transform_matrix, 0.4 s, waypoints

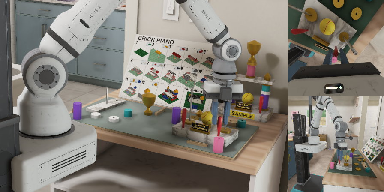R 479 -327 89, 1 0 -100, 66 -75 1, 24. Base. Camera -814 -917 568, 79 54 -28, 57 -82 5
matrix: 0.750 0.661 0.006 0.479 0.661 -0.750 -0.001 -0.327 0.004 0.005 -1.000 0.089; gripper: 0.024
base: 0.000 0.000 0.000

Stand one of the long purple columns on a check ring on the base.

matrix: 0.750 0.661 0.007 0.483 0.661 -0.750 -0.002 -0.317 0.004 0.006 -1.000 0.168; gripper: 0.044
